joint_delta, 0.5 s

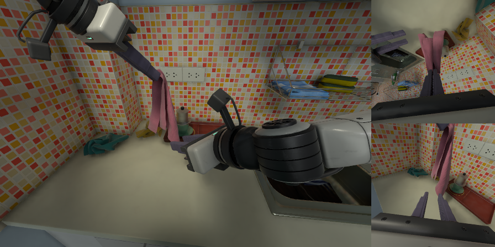R joints 124 31 -110 131 -133 45 -94, 453 53 207, 62 59 -52, 69 -72 1, 32. L joints 125 50 -84 104 -81 72 -152, 527 134 378, 64 -40 -66, 53 85 0, 3. Torso joints 362. Base. Head 6 31. Camera 159 9 453, 85 9 -52, 10 -99 0

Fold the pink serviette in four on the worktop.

R455311551456425761707500 L500500500500500500499501 B500500500
